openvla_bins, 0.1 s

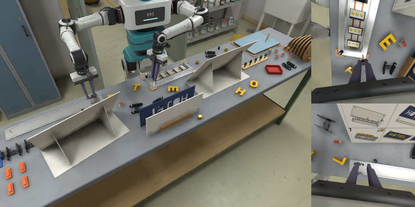R -371 -50 1219, 1 69 72, -85 39 -36, 29. L -10 -172 1368, -12 80 59, 77 45 -45, 14. Base. Camera 940, -1 -70 -71

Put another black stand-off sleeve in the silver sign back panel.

118 137 124 128 136 136 59 128 128 128 128 128 128 0 128 128 128
